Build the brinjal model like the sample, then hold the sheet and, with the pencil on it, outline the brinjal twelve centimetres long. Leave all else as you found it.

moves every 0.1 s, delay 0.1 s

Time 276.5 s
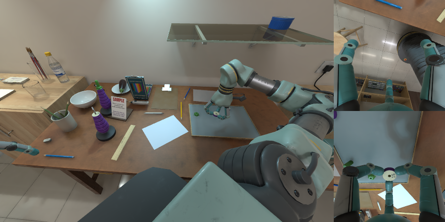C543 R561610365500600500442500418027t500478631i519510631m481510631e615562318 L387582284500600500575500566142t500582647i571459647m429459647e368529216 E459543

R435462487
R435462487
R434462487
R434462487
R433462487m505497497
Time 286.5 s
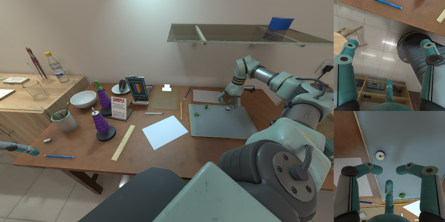C543 R593619395499600499435499424034t500475633i521513632m478513632e609556326 L387582284500600500575500566142t500582647i571459647m429459647e368530216 E459543

R507512506
hold
hold
hold
hold
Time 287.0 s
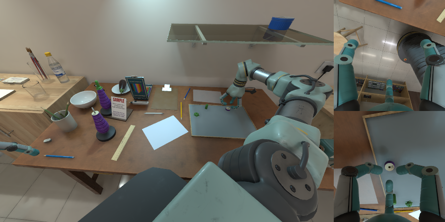C543 R598624399500600500434500425034t500475633i521513632m478513632e606555329 L387582284500600500575500566142t500582647i571459647m429459647e368530216 E459543

hold
hold
R498498498
hold
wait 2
R500505498
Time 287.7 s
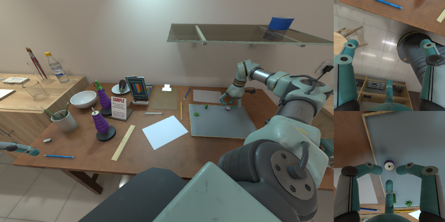C543 R597624398500600500434500425034t500475633i521513632m478513632e606555329 L387582284500600500575500566142t500582647i571459647m429459647e368530216 E459543

R500512498
R500518498
R500520499
R500517499
R500513499
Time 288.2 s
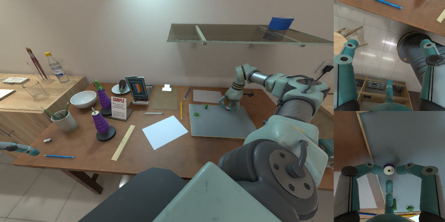C543 R597630398500600500434500425034t500475633i521513632m478513632e606555330 L387582284500600500575500566142t500582647i571459647m429459647e368530216 E459543

R500508498
R500503498
hold
Rt500504500i497498500m503498500
Rt500512500i490494500m510494500
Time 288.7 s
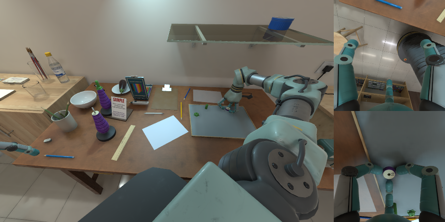C543 R597633399500600500434500425034t500475632i521512632m478512632e605555331 L387582284500600500575500566142t500582647i571459647m429459647e368530216 E459543

hold
Rt500498500i500500499m500501500
Rt500499497i498498496m502499496
Rt500501496i495497495m505498495
hold
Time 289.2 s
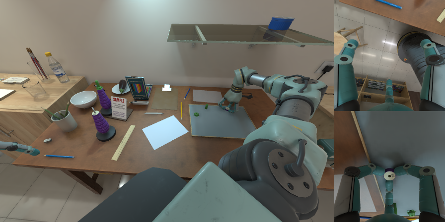C543 R597633399500600500434500425025t500480631i518510631m482510631e605555331 L387582284500600500575500566142t500582647i571459647m429459647e368530216 E459543

hold
R500493499
R500486499
R500474499
R497465497
R485461488m504498498
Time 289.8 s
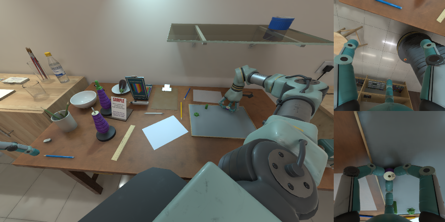C543 R597630398500600500434500425024t500480631i518510631m482510631e606555330 L387582284500600500575500566142t500582647i571459647m429459647e368530216 E459543

R470462479500499500500
R455471469e511506485
R446480463e510507486
R440487459500499500500
R438490458
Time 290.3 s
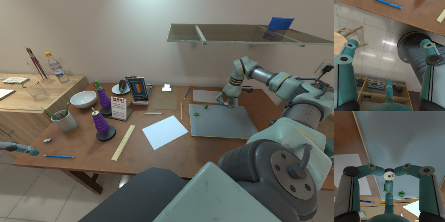C543 R586618391500600500435500424024t500480631i518510631m482510631e610557325 L387582284500600500575500566142t500582647i571459647m429459647e368530216 E459543

R438489457500498501500
R438488458
R437484459499498501500
R437481461499498501500
R437477464499498500500
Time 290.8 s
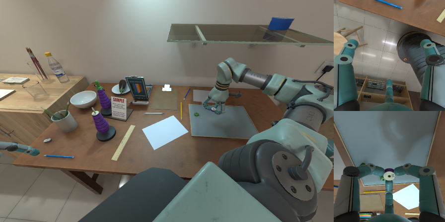C543 R561614375500600501436501423024t500480631i518510631m482510631e610557324 L387582284500600500575500566142t500582647i571459647m429459647e368530216 E459543

R437473468499498500500
R437468473500498500500
R437464477500498501500
R438460481e457472536
R439458483e454467535
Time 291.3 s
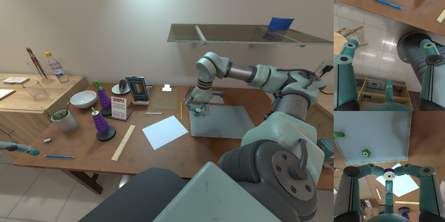C543 R537604364500600501438501421024t500480631i518510631m482510631e601551335 L387582284500600500575500566142t500582647i571459647m429459647e369530216 E459543

R439457485500499500500
R438458485500498500500
R437459486m504498498
R437459487
R436460488
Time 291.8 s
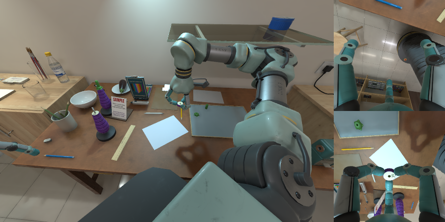C543 R512588358500600501440501420024t500480631i518510631m482510631e581537348 L387582284500600500575500566142t500582647i571459647m429459647e369529216 E459543

R436461489
R434464490
R432468491500499501500
R430475492t500502499
R428482492
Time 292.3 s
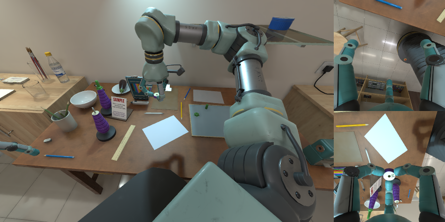C543 R487573355500600500440501420024t500480631i517510631m482509631e556525355 L387582284500600500575500566142t500582647i571459647m429459647e369529216 E459543

R427490493
R426497495500499500500i495497497
R426503496
R426508497
R427511497
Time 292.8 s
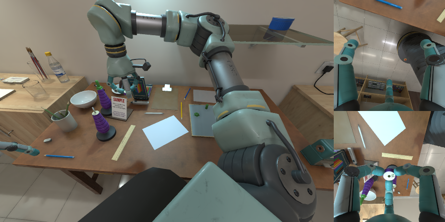C543 R458570353501600500441500419024t500479631i517509631m482509631e528520355 L387582284500600500575500566142t500582647i571459647m429459647e369529216 E459543

R428513497
R431513497
R436513498501499501500
R449516498
R463520499
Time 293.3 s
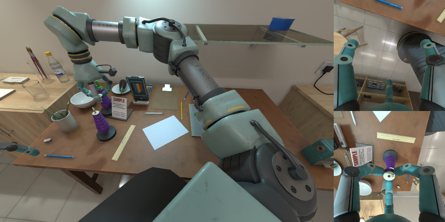C543 R430575352501600500441500419024t500479631i518509631m482509631e500523347 L387582284500600500575500566142t500582647i571459647m429459647e369529216 E459543

R478523499
R489524500
R497518500500500501500
hold
hold
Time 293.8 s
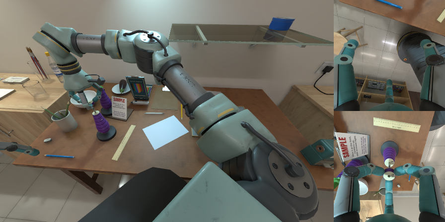C543 R420583352501600500442500419024t500479631i518509631m482509631e490528344 L387582284500600500575500566142t500582647i571459647m429459647e369529216 E459543

hold
R501499499
Rm504497497
hold
hold
hold
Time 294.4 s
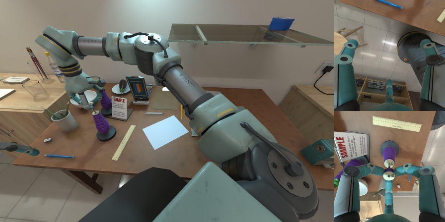C543 R420585352500600500442500419024t500479631i517509631m482509631e490529344 L387582284500600500575500566142t500582647i571459647m429459647e369529216 E459543

Rm504498498
R503499500
R504499500
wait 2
Rt500503499
hold
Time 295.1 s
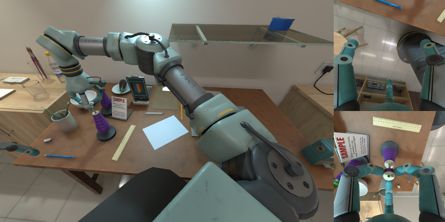C543 R420585352500600500442500419024t500479631i517509631m482509631e491529344 L387582284500600500575500566142t500582647i571459647m429459647e369529216 E459543

hold
R501502499
R501504499
R501507498
R501509499
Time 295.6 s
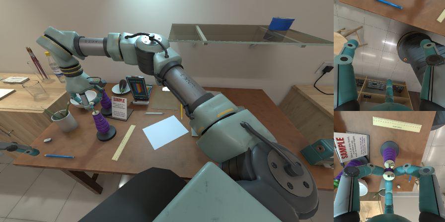C543 R420585352500600500442500419024t500479632i517509631m482509631e491530345 L387582284500600500575500566142t500582647i571459647m429459647e369529216 E459543

R502513499
R502517499
R502521499
R502522499t500502499i497498498m503499498
R502516500t500501499i499499499m501500499
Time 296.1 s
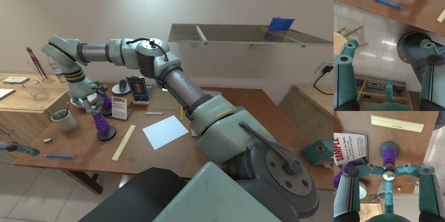C543 R420591352500600500442500419024t500479632i517509631m482509631e491533346 L387582284500600500575500566142t500582647i571459647m429459647e369529216 E459543

R501508500t500499500i501500500m499500500
Rt500497500i502501500m498501500
R501500499t500498500
hold
Rt500499501i501501501m499501501
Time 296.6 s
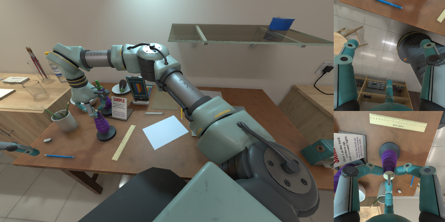C543 R420595352500600500442500419028t500477632i519510631m480510631e491536346 L387582284500600500575500566142t500582647i571459647m429459647e369529216 E459543

Ri501502501m499501501
Rm499502501
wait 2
R502488499t500498500i503501501m498502501
R504475500
R513460503t500498500
R525454506500501500500i501501500
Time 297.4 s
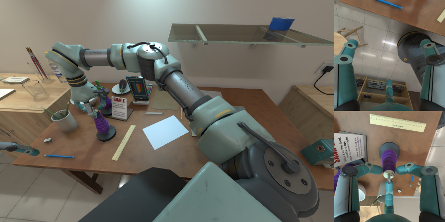C543 R420593351500600500442500419035t500475633i522512633m478513633e491534346 L387582284500600500575500566142t500582647i571459647m429459647e369529216 E459543

R542466511500503500500
R557487515500505500500
R565508518500506500500
R569521519500506500500
R569527517499507500500
